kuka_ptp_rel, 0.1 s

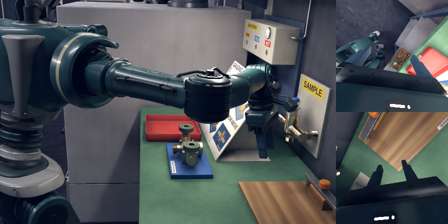R joints 100 89 -103 101 -103 85 -84, 394 -536 135, 9 -20 -98, -99 -13 -6, 53. L joints 94 49 -88 122 -85 94 -44, 370 170 174, -2 1 -100, 89 -46 -2, 110. Torso joints 437. Base. Camera -455 -892 545, 72 61 -33, 65 -76 3

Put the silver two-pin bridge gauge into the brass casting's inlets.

R: PTP_REL {A1 -0.54, A2 -0.17, A3 0.21, A4 -2.83, A5 -0.31, A6 -1.61, A7 -6.51}
